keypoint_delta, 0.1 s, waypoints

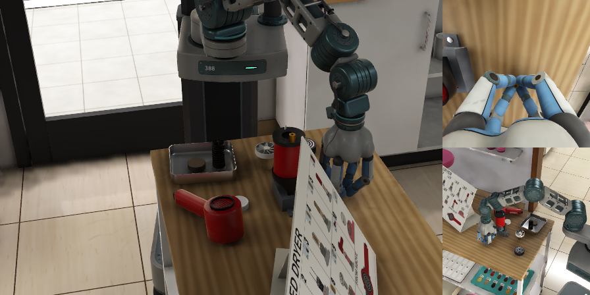R 242 873 1206, 0 100 0, 85 0 -53, 6, tips 0 -13 157, 12 0 157, 0 12 157, -13 0 157. Base. Camera 901, -1 53 84, 100 3 0

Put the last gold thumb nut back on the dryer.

R500420500504500495496500505t500518489i473500481m500472480r527500482 B500500500
